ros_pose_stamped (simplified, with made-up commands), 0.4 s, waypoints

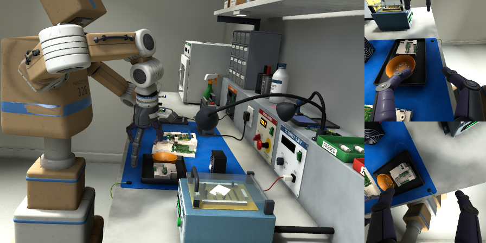R 341 -333 130, 6 24 -97, -48 -84 -25, 126, tips 0 -74 146, 0 74 147. L 327 -76 72, 1 -84 -54, -100 -1 0, 65, tips 0 43 146, 0 -38 147. Camera 335 -1299 469, 10 96 -25, 99 -8 8
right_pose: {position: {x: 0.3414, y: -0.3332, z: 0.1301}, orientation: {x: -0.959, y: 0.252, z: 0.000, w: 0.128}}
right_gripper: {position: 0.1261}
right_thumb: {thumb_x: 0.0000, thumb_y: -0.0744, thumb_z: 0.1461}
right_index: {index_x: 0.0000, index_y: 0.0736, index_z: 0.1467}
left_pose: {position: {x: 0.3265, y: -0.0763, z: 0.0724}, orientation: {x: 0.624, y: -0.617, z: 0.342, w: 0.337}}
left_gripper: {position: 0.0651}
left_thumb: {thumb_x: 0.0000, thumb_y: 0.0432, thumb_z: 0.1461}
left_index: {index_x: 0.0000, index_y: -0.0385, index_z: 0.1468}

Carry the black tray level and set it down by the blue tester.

right_pose: {position: {x: 0.3416, y: -0.3155, z: 0.1208}, orientation: {x: -0.920, y: 0.374, z: 0.035, w: 0.116}}
left_pose: {position: {x: 0.3250, y: -0.0769, z: 0.0715}, orientation: {x: 0.619, y: -0.619, z: 0.344, w: 0.341}}
left_gripper: {position: 0.0341}
left_thumb: {thumb_x: 0.0000, thumb_y: 0.0275, thumb_z: 0.1461}
left_index: {index_x: 0.0000, index_y: -0.0229, index_z: 0.1468}
